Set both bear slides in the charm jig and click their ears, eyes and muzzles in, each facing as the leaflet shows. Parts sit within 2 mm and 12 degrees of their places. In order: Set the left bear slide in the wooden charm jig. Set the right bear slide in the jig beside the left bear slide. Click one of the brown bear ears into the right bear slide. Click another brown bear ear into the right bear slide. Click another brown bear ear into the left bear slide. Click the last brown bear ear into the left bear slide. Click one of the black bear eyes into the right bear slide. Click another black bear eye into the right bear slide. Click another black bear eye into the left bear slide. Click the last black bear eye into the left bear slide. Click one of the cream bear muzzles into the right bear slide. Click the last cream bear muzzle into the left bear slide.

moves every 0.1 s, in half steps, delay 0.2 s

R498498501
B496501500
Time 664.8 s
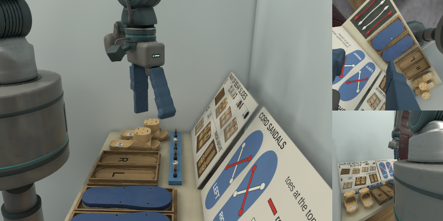C519 R486557412500600499445500583090e431420442

B485503500
B471506500
R488494497 B457509500
B447512500
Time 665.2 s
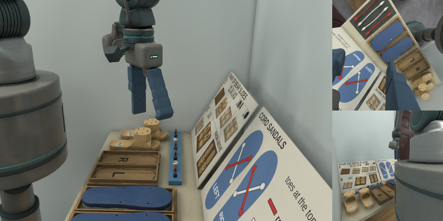C519 R481557410499600499445500583090e425420440

B441513500
B440513500
B443512499
B451511499
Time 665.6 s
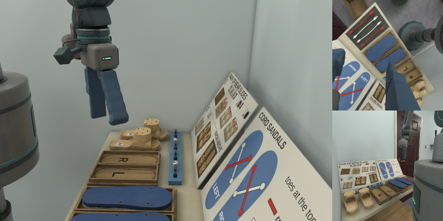C519 R458556401500600499445500583090e403420431

B462508500
B476505500
hold
hold
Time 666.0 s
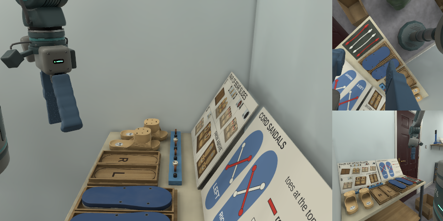C519 R442556394500600500445500583090e388420425

hold
hold
hold
hold
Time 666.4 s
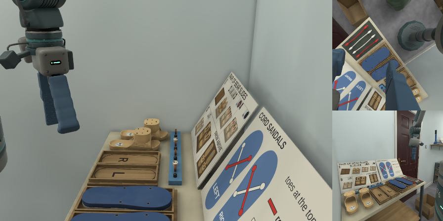C519 R443557395499600499445500583090e388420425

hold
hold
R500494515501498498491
R506488533503494497500
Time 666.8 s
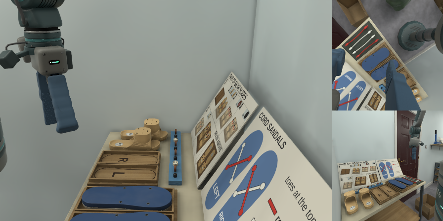C519 R442557395500600499445500583090e388420425

R514480562505488491500
R522472587508482488500
R528466611510476486500
R533462623514474487500
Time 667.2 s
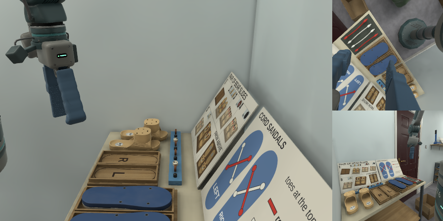C519 R446553406505600502439501579081e385417431

R534462627516474486500
R535462628516474486500
R534460627516474486500
R535460630518474486500
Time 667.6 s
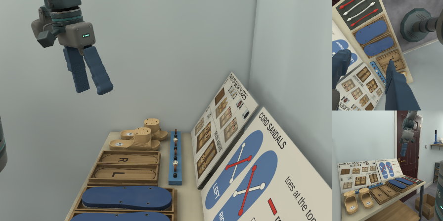C519 R453546432512598513425501566081e381414440

R533460629520472489500
R535460630520472489500
R535460630520474489500
R535460630520474489500
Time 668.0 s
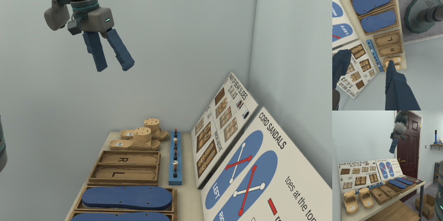C519 R460539458516595527414500551081e380413447

R535460630521474491500
R535460630521472491500
R535460630523472492500
R535460630522474494500
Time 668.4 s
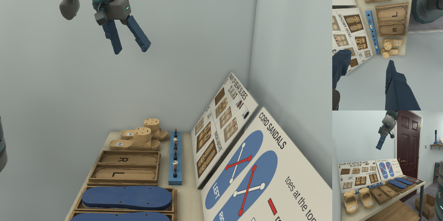C519 R467531485515590541406500534081e383414453

R535460630522474494500
R533460629522474496500
R530462618520476495500
R526468602518478497500
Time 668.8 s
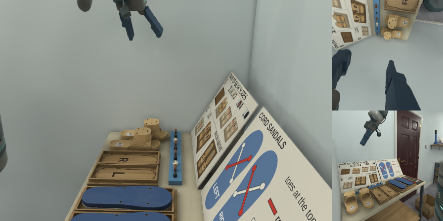C519 R475524512508583556401500516081e391418460

R519476576515484498500
R512484549511490499500
R504490522
hold
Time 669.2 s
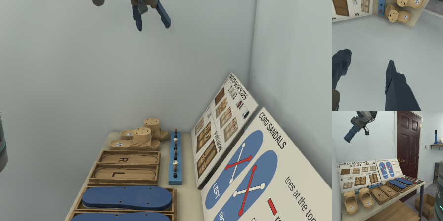C519 R479519528502577563400500503081e397423465

R496496501
hold
hold
hold
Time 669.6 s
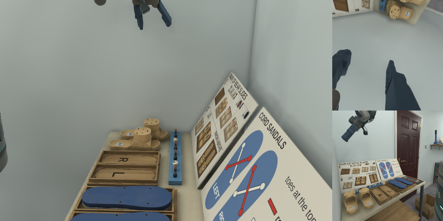C519 R480519529502577564400500503081e397423465

R496496499
R494496500
hold
R496496501
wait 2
